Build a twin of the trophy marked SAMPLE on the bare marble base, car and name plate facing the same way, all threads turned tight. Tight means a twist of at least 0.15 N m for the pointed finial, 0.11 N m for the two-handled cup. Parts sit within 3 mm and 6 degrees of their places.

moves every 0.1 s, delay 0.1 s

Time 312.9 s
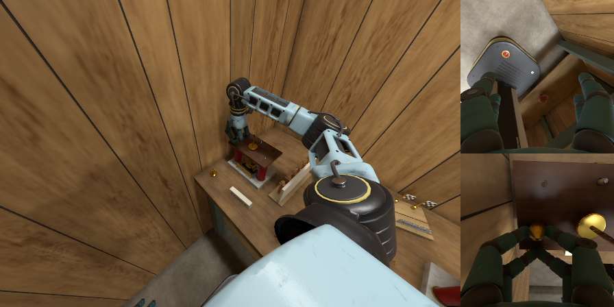C545 R507613381500600500563500422017t518483631i519517631m481505627r481494627e565571334 L436670235521592533504466594112t519566631i519434631m481434631r481566631e468612154 E458545

R498499510500573500500
R501499509500569500500
R501499506500550500500
hold
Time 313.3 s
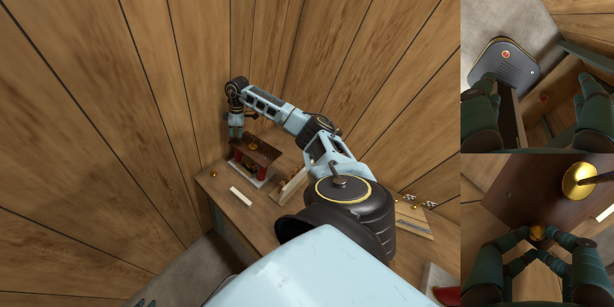C545 R506614385500600500485500401017t518484631i519517631m481505627r481494627e562573335 L436670235521592533504466594112t519566631i519434631m481434631r481566631e468612154 E458545

hold
hold
hold
R500498497501493500500t500512496i500483493m500491496r500509496
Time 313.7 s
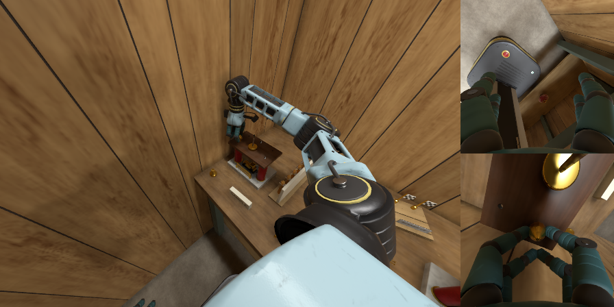C545 R506614386500600500463500407017t518484631i519517631m481505627r481494627e561573335 L436670235521592533504466594112t519566631i519434631m481434631r481566631e468612154 E458545

R499498496501484500500t500504499i500494498m500497499r500503499
R499498493501467500500t500499500i500501500m500501500r500499500
R499499490500451500500t500497500i500503500m500503500r500497500
R500499488500440499500t500496500i500505500m500505500r500495500
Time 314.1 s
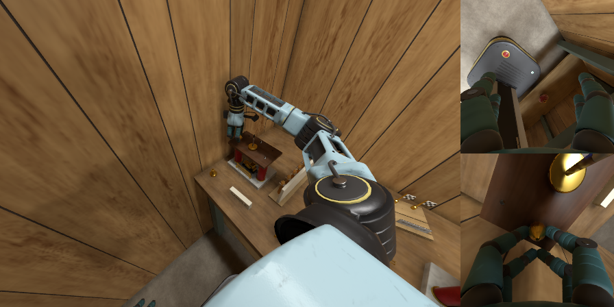C545 R506613385500600500478500402020t518482631i519518631m481506628r481493628e562573335 L436670235521592533504466594112t519566631i519434631m481434631r481566631e468612154 E458545

R502499488500435500500t500494500i500507500m500512502r500489502
R504499489500434500500t500494500i500505500m500513503r500488503
R506499490500434500500t500498499i500501500m500511502r500490502
R507499491500434500500m500507502r500493502
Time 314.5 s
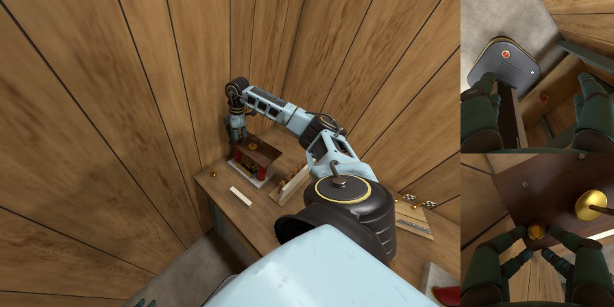C545 R506613382500600500548500412032t518476631i519524631m481516629r481484629e565571334 L436670235521592533504466594112t519566631i519434631m481434631r481566631e468612154 E458545

R508499493500438500500t500501500m500504501r500496501
R506499495500455500500
hold
R501499498m500501500r500499500
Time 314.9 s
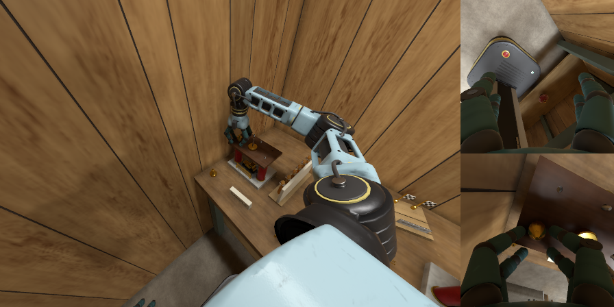C545 R508613380500600500593500464032t518476631i519524631m481522631r481478631e568570333 L436670235521592533504466594112t519566631i519434631m481434631r481566631e468612154 E458545

hold
hold
Rt500506500i500494500m500494500r500506500
R501499499t500503500i500498500m500498500r500502500
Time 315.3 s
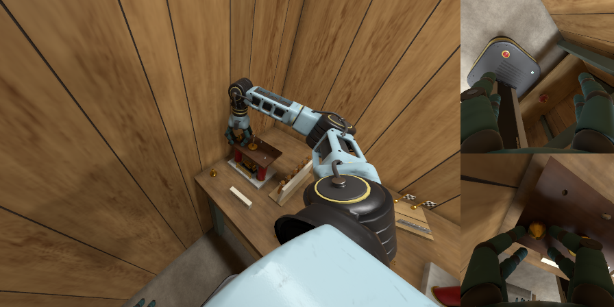C545 R509613380500600500596500471031t518476631i519524631m481523631r481477631e568570333 L436670235521592533504466594112t519566631i519434631m481434631r481566631e468612154 E458545

Rt500506498i500491497m500490497r500510497
R500499499500501500500t500505500i500495500m500495500r500505500
R500499499500502500500
R499499499500503500500t500498501i500503501m500498501r500502501
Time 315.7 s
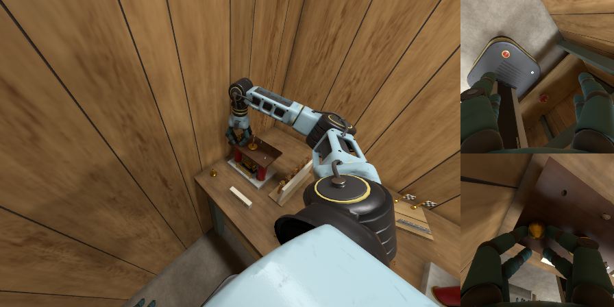C545 R509613380500600500595500470020t518482631i519518631m481516630r481484630e568570333 L436670235521592533504466594112t519566631i519434631m481434631r481566631e468612154 E458545

R499499499500506500500t500502499i500498499m500499500r500501500
R498500500500512500500t500508497i500489496m500491496r500509496
R497499501500524500500t500514495i500480492m500483492r500517492
R495499502500537500500t500516494i500477491m500481491r500520491
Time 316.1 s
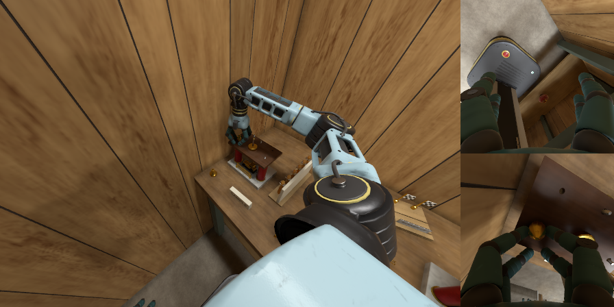C545 R508613380500600500592500462019t518483631i519518631m481511629r481489629e568570333 L436670235521592533504466594112t519566631i519434631m481434631r481566631e468612154 E458545

R494499504500552500500m500487494r500513494
R493499506500563500500i500478490
R494499508500569500500
R496499509501572499500
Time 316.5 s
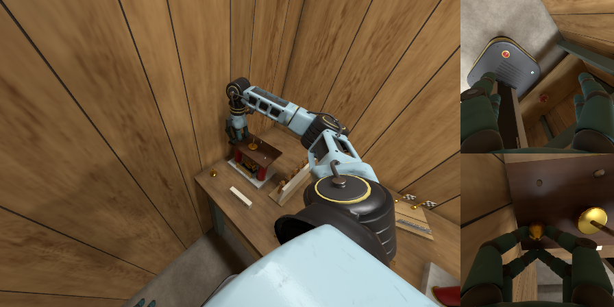C545 R506613382500600500555500416017t518483631i519517631m481506627r481494627e565571334 L436670235521592533504466594112t519566631i519434631m481434631r481566631e468612154 E458545

R498499510501572499500
R501499510500569499500
R501499506500549500500
R501499503500527500500
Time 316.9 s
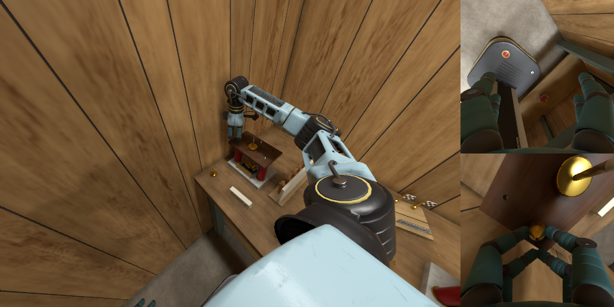C545 R506614386500600500477500403017t518483631i519517631m481506627r481494627e561573335 L436670235521592533504466594112t519566631i519434631m481434631r481566631e469612154 E458545

hold
hold
hold
hold
R500499497501493500500t500508497i500488496m500494497r500506497
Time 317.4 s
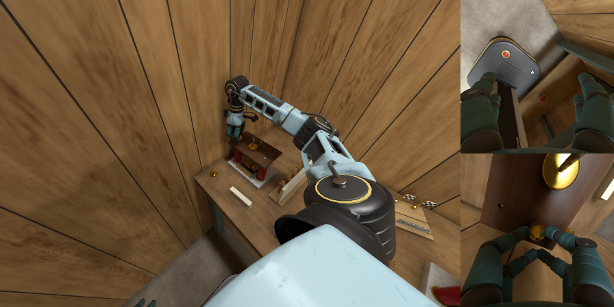C545 R506614386500600500463500407017t518483631i519517631m481506627r481494627e561573335 L436670235521592533504466594112t519566631i519434631m481434631r481566631e468612154 E458545

R500499496501484500500t499500500i500501500m500501500r500501500
R499499493500466500500t500498500i500502500m500502500r500498500
R499499490500451500500t500496500i500504500m500504500r500496500
R500499489500440500500t501494500i500506500m500510501r500489501
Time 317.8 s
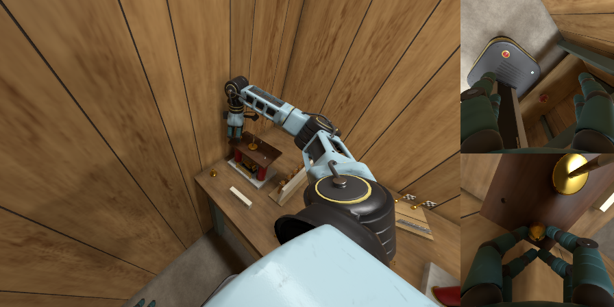C545 R506614385500600500485500401022t518481631i519519631m481508628r481493628e561573335 L436670235521592533504466594112t519566631i519434631m481434631r481566631e468612154 E458545

R502499488500436500500t501494500m500512502r500487502
R504499489500434500500t500497500i500502500m500511503r500488503
R506498490500434500500t500500501m500508502
R507499491500434500500t500501500r500495501
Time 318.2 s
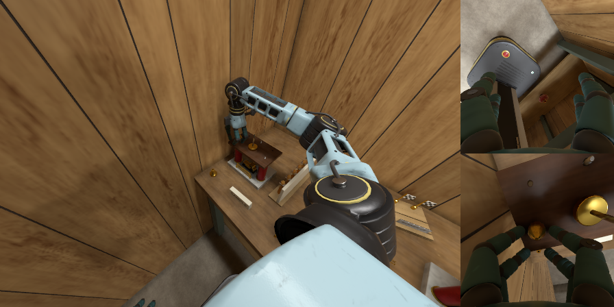C545 R506614382500600500556500417032t519475631i519524631m481519630r481480630e564572334 L436670235521592533504466594112t519566631i519434631m481434631r481566631e468612154 E458545

R508499493500437500500m500503501r500497501
R507499495500455500500
R504499497
R501499498500492500500
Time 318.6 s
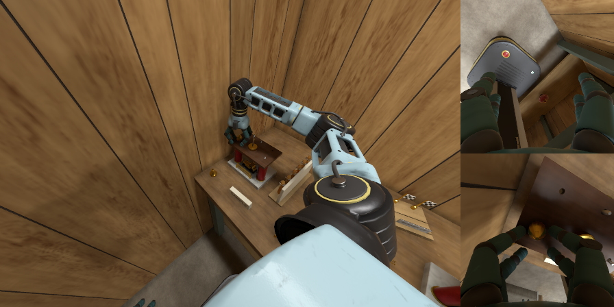C545 R509613380500600500595500468031t519476631i519523631m481523631r481477631e568570333 L436670235521592533504466594112t519566631i519434631m481434631r481566631e468612154 E458545

R500499499500498500500
hold
hold
hold
Rt500511500i500489500m500489500r500511500
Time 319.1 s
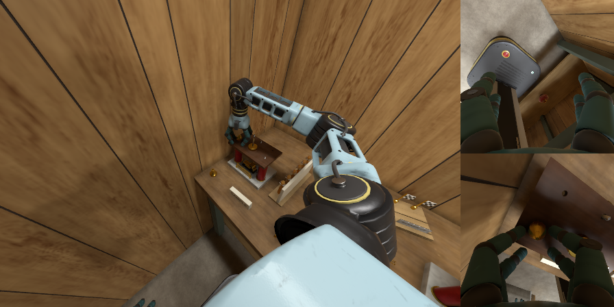C545 R509613380500600500596500471031t519476631i519523631m481523631r481476631e568570333 L436670235521592533504466594112t519566631i519434631m481434631r481566631e468612154 E458545

R500500498500501500500t500503500i500495499m500494499r500506499
Rt500503500i500497500m500496500r500504500
Rm500495500r500505500
R500499499500501500500t500507498i500491497m500492497r500509497
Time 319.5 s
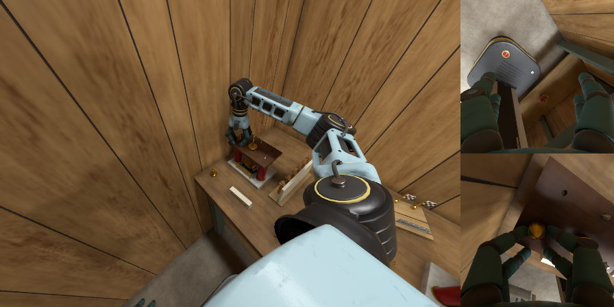C545 R509614380500600500596500471022t519481631i519519631m481517631r481483631e568570333 L436670235521592533504466594112t519566631i519434631m481434631r481566631e468612154 E458545

R500499499500503500500t500513496i500482494m500484494r500516494
R499499499500507500500t500516493i500477490m500481490r500519490
R498498500500512500500t500515494m500486493r500514493
R497498501500524500500t500516494i500477490m500489494r500512494
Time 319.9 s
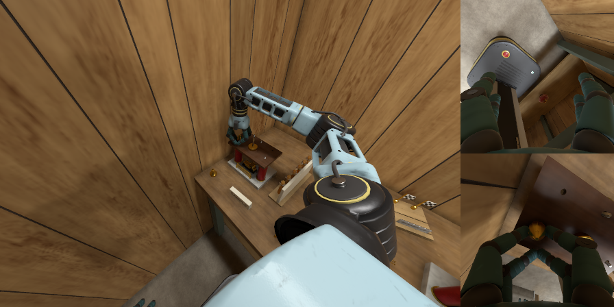C545 R509614380500600500594500466017t519483630i519517631m481506627r481494627e568570333 L436670235521592533504466594112t519566631i519434631m481434631r481566631e468612154 E458545

R495498502500537500500
R494499504500552500500t500515494m500489495
R493499506500563500500
R494499508501569500500
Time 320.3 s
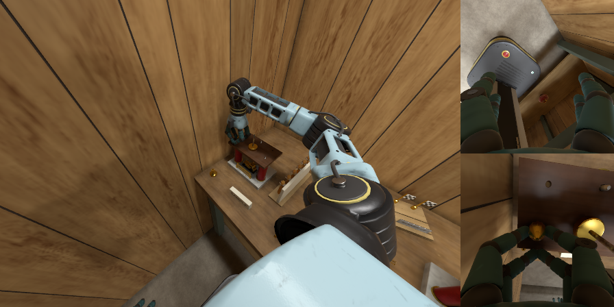C545 R507614381500600499570500429017t518483631i519517631m481506627r481495627e566571334 L436670235521592533504466594112t519566631i519434631m481434631r481566631e468612154 E458545

R496498509501572500500
R498498510501573500500
R501499510500569500500
R501499506500550500500
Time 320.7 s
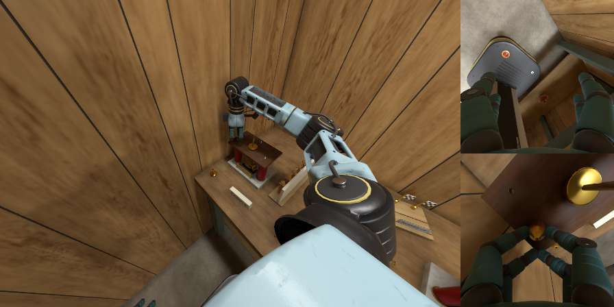C545 R505614385500600500495500400017t518484630i519517631m481506627r481495627e563572335 L436670235521592533504466594112t519566631i519434631m481434631r481566631e469612154 E458545

hold
hold
hold
hold
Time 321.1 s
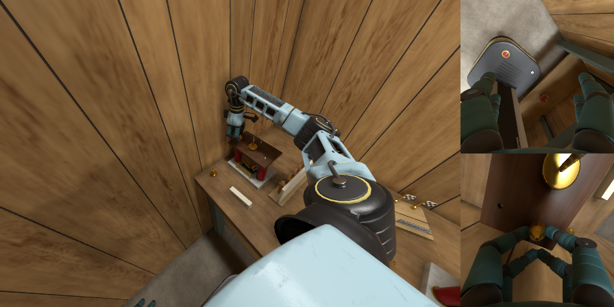C545 R506614386500600500463500407017t518483630i519517631m481506627r481495627e561573335 L436670235521592533504466594112t519566631i519434631m481434631r481566631e468612154 E458545

R500499497500493499500t500512496i500482493m500491496r500508496
R500498496500484500500t500504499i500494498m500497499r500503499
R499498493500467500500t500499500i500501500m500501500r500499500
R500498490500451500500t500497500i500503500m500503500r500497500
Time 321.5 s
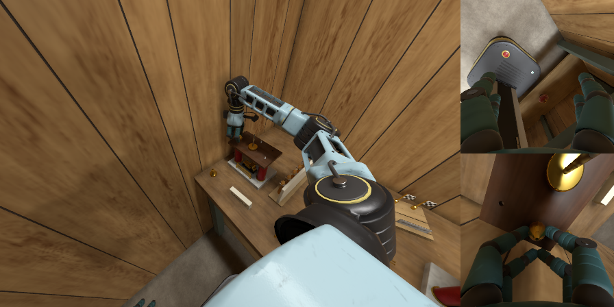C545 R506614386500600500473500404019t518483631i519517631m481506628r481494628e561573335 L436670235521592533504466594112t519566631i519434631m481434631r481566631e469612154 E458545

R501499488500440500500t500495500i500505500m500505500r500495500
R502499488500436500500t500494500i500507500m500511502r500489502
R504499489500434500500t500494500i500504500m500512503r500488503
R506499490500434500500t500499500m500511503r500489503
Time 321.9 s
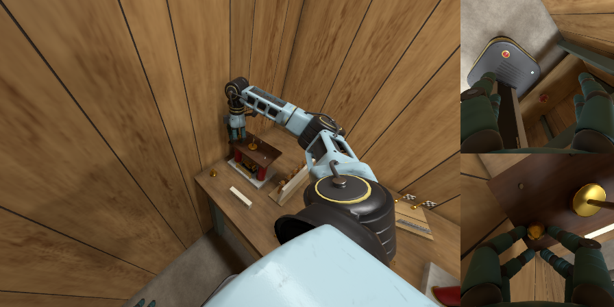C545 R506614382500600500539500408030t518476631i519523631m481514629r481486629e563572334 L436670235521592533504466594112t519566631i519434631m481434631r481566631e468612154 E458545

R507499491500434500500
R508499493500438500500m500504501r500496501
R506499495500455500500
Rm500502500r500498500
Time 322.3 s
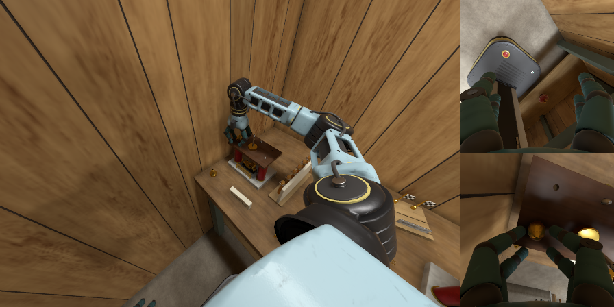C545 R508613380500600500591500459031t518476631i519524631m481522631r481478631e567570333 L436670235521592533504466594112t519566631i519434631m481434631r481566631e468612154 E458545

hold
hold
hold
Rt500506500i500494500m500494500r500506500
R500499500t500503500i500498500m500498500r500502500
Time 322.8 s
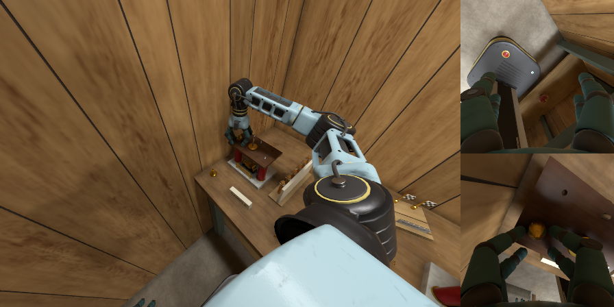C545 R509613380500600500596500471031t518476631i519524631m481524631r481477631e568570333 L436670235521592533504466594112t519566631i519434631m481434631r481566631e468612154 E458545

Rt500506498i500490497m500490497r500510497
R500499500500501500500t500505500i500495500m500495500r500505500
R500499499500502500500
R500499499500503500500t500498501i500502501m500498501r500502501
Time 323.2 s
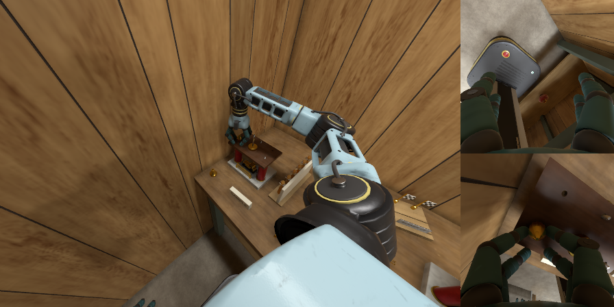C545 R509614380500600500596500470020t518482630i519519630m481516630r481484630e568570333 L436670235521592533504466594112t519566631i519434631m481434631r481566631e468612154 E458545

R499499499500506500500t500501500i500499500
R498500499500512500500t500507497i500490496m500492497r500508497
R496499500500524500500t500513495i500481493m500485493r500515493
R495499502500537500500t500516494i500477490m500481491r500519491
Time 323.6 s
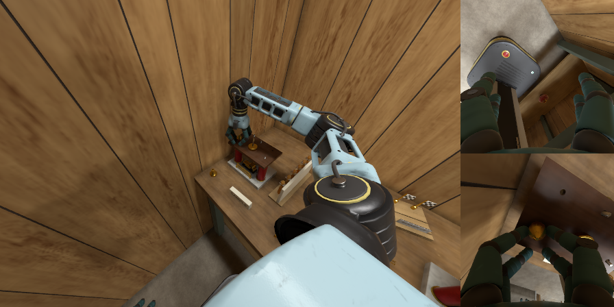C545 R508613380500600500593500464020t518482631i519519631m481513630r481487630e567570333 L436670235521592533504466594112t519566631i519434631m481434631r481566631e468612154 E458545

R494499504501552500500m500486493r500514493
R493499506501563500500i500477490
R494499508501569500500
R496499509500572500500
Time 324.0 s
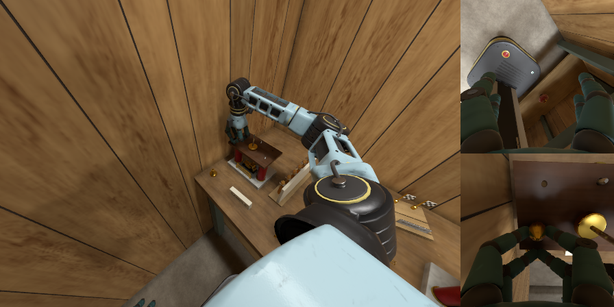C545 R507614382500600500563500422018t518484630i519517631m481506627r481494627e565571334 L436670235521592533504466594112t519566631i519434631m481434631r481566631e468612154 E458545

R498499510500572500500
R500499510500569500500
R501499506500549500500
R501499503501527500500
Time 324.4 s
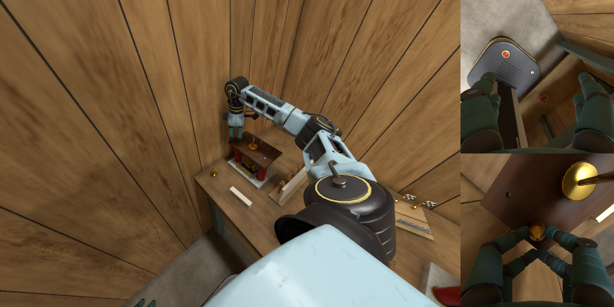C545 R506614385500600500485500401017t518484631i519517631m481506627r481494627e561573335 L436670235520592533504466594112t519566631i519434631m481434631r481566631e468612154 E458545

hold
hold
hold
hold
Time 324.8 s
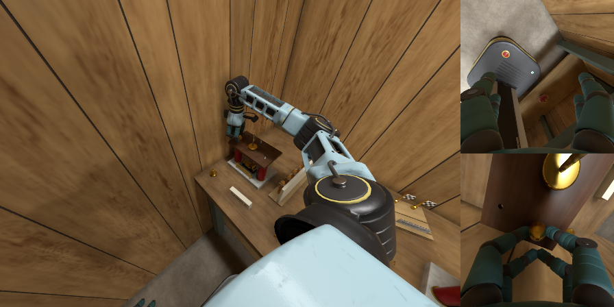C545 R506614386500600500463500407017t518484631i519517631m481506627r481494627e561573335 L436670235521592533504466594112t519566631i519434631m481434631r481566631e468612154 E458545

R499499497500493500500t500508498i500488496m500494498r500506498
R499498496500484500500t500499500i500499500m500501500r500501500
R499499493500466500500t500498500i500502500m500502500r500498500
R499499491500451500500t500496500i500504500m500504500r500496500
R500499489500440500500t500494500i500506500m500509501r500490501
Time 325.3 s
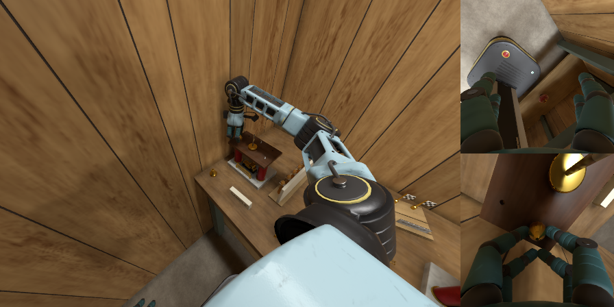C545 R505614386500600500478500402021t518482631i519519631m481508628r481493628e561573335 L436670235521592533504466594112t519566631i519434631m481434631r481566631e468612154 E458545

R502499488500435500500i500506500m500512502r500488502
R504499488500434500500t500498500i500502500m500511503r500489503
R506499490500434500500m500508502r500492502
R507499491500434500500r500495502
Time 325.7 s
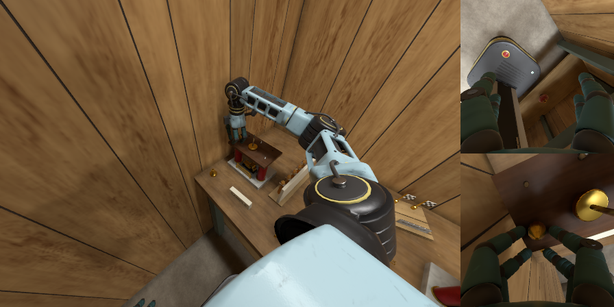C545 R506614382500600500548500412032t518476631i519524631m481518629r481482629e564572334 L436670235521592533504466594112t519566631i519434631m481434631r481566631e468612154 E458545

R508499493500437500500m500503501r500497501
R506499495500455500500
R504499497500476500500r500498500
Rm500501500
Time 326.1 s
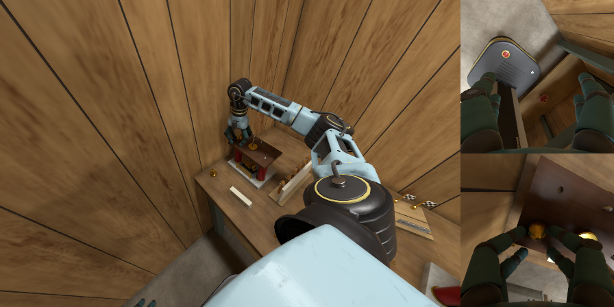C545 R508614380500600500593500464031t518477631i519524631m481523631r481478631e568570333 L436670235521592533504466594112t519566631i519434631m481434631r481566631e468612154 E458545

R500499499500498500500r500499500
hold
hold
hold
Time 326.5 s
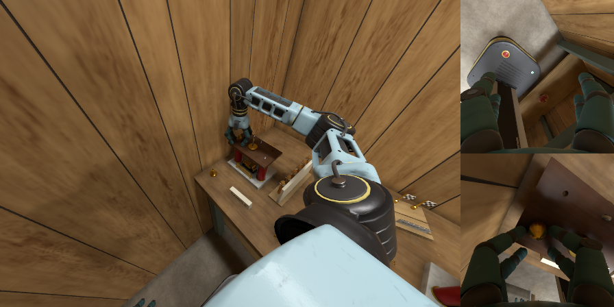C545 R509614380500600500596500472031t518477631i519524631m481523631r481476631e568570333 L436670235521592533504466594112t519566631i519434631m481434631r481566631e468612154 E458545

R501499498t500511500i500489500m500489500r500511500
R501499498500501500500t500504499i500494499m500495499r500506499
Rt500503500i500497500m500497500r500504500
R500499498500501500500m500495500r500505500
R500499499500502500500t501500500m500496500
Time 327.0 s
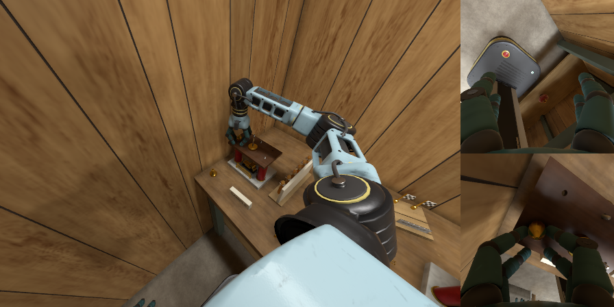C545 R509614380500600500596500471022t518481631i519519631m481518631r481483631e568570333 L436670235521592533504466594112t519566631i519434631m481434631r481566631e468612154 E458545

R500499499500503500500m500496500
R499499499500506500500t500505498i500493498m500495498r500505498
R498499499500512500500t500511496i500484494m500488494r500512494
R496499500500524500500t500516494i500477490m500481490r500519490
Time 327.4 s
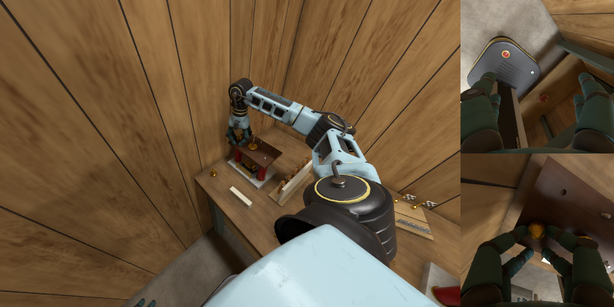C545 R509613380500600500595500468021t519481631i519518631m481513630r481487631e568570333 L436670235521592533504466594112t519566631i519434631m481434631r481566631e468612154 E458545

R495499502501537500500m500485492
R493499504501552500500r500512494
R493499506500563500500m500489495
R494499508500570500500
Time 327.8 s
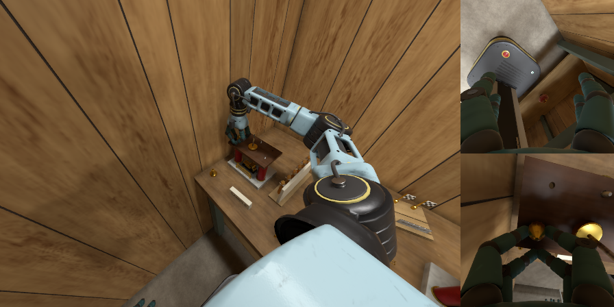C545 R507614381500600500577500436018t519483630i519517630m481506627r481495627e566571334 L436670235521592533504466594112t519566631i519434631m481434631r481566631e468612154 E458545

R496499509500572500500
R498499510500573500500
R501499510500569500500
R502499506500550499500
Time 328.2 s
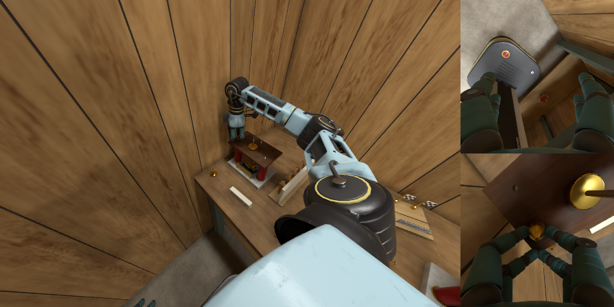C545 R506614384500600500506500400018t519483630i519517630m481506627r481495627e563572335 L436670235521592533504466594112t519566631i519434631m481434631r481566631e469612154 E458545

hold
hold
R500499498501502500500
hold
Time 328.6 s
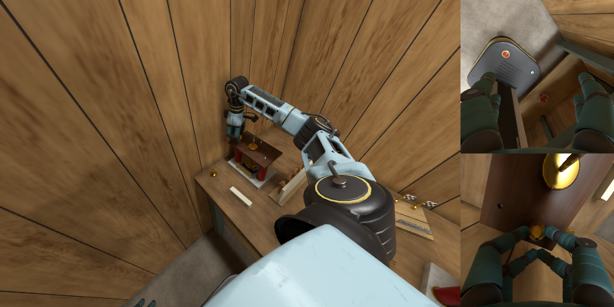C545 R506614386500600500463500407018t519483630i519517630m481506627r481495627e561573335 L436670235521592533504466594112t519566631i519434631m481434631r481566631e469612154 E458545

hold
hold
R500499497500493500500t500507497i500489496m500494497r500506497
R500499496500483500500t500499500i500499500m500501500r500501500
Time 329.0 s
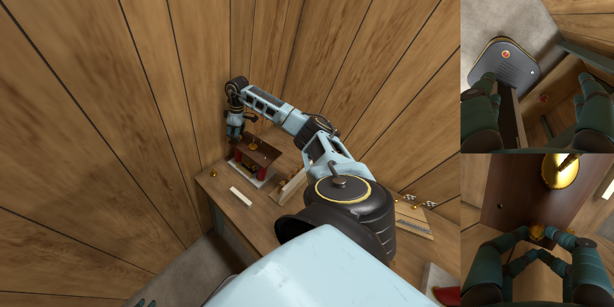C545 R506614386500600500462500407018t519483630i519517630m481506627r481495627e561573335 L436670235521592533504466594112t519566631i519434631m481434631r481566631e468612154 E458545

R499498493500466500500t500498500i500502500m500502500r500498500
R500498490500450500500t500496500i500504500m500504500r500496500
R500499489500439500500t500495500i500506500m500509501r500489501
R502499488500435500500t500494500i500506500m500512502r500487502
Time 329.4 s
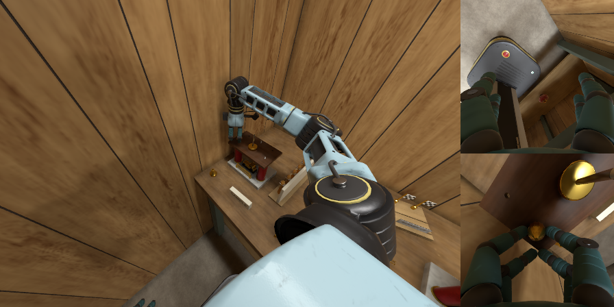C545 R506613384500600500502500400024t519479630i519520631m481509627r481492628e562573335 L436670235521592533504466594112t519566631i519434631m481434631r481566631e468612154 E458545

R504499489500434500500t500498501i500503501m500511503r500488503
R506499490500434500500i500501500m500508502r500492502
R507499491500434500500
R508499493500437500500m500503501r500497501
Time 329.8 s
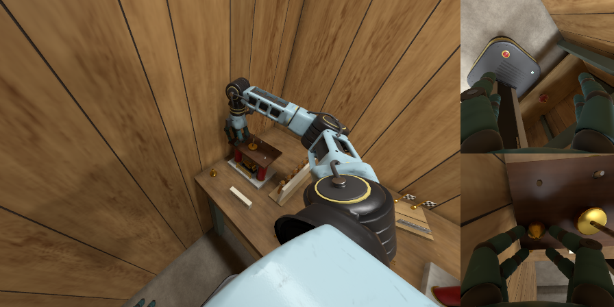C545 R507614381500600500571500429032t519476631i519524631m481521630r481479630e565571334 L436670235521592533504466594112t519566631i519434631m481434631r481566631e468612154 E458545

R507499495500455500500
R504499497
hold
R500499499500498500500
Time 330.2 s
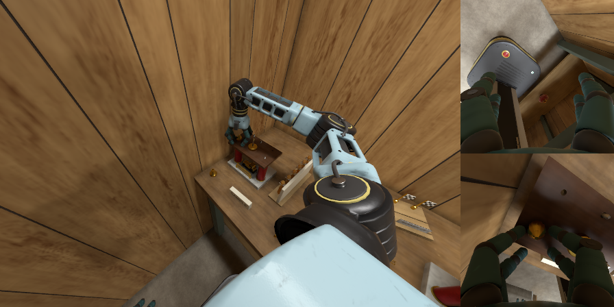C545 R509614380500600500596500471031t519476631i519524631m481523631r481477631e568570333 L436670235521592533504466594112t519566631i519434631m481434631r481566631e468612154 E458545

hold
hold
hold
Rt500511500i500489500m500489500r500510500
R500500499500501500500t500504499i500495499m500494499r500506499
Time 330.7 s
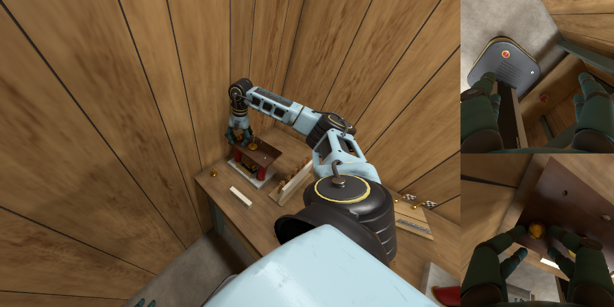C545 R509614380500600500596500472031t519476631i519523631m481523631r481477631e568570333 L436670235521592533504466594112t519566631i519434631m481434631r481566631e468612154 E458545

Rt500504500i500497500m500496500r500504500
R500500499500501500500m500495500r500505500
R500499499500502500500t500507498i500491498m500492498r500508498
R500499499500503500500t500513495i500482493m500484493r500516493
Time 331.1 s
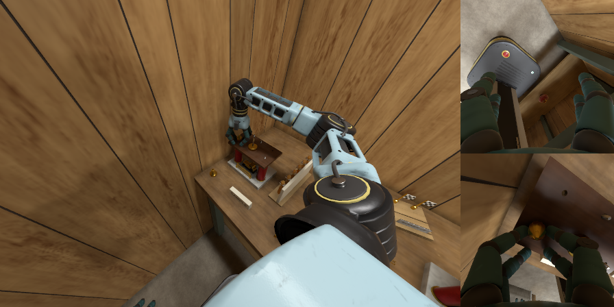C545 R509614380500600500596500471022t519481631i519519631m481516631r481483631e568570333 L436670235521592533504466594112t519566631i519434631m481434631r481566631e468612154 E458545

R499499499500506500500t500516493i500477490m500481490r500520490
R498499499500512500500r500515492
R496499500500524500500t500516494i500478490m500489494
R495499502500537500500m500489495r500511495
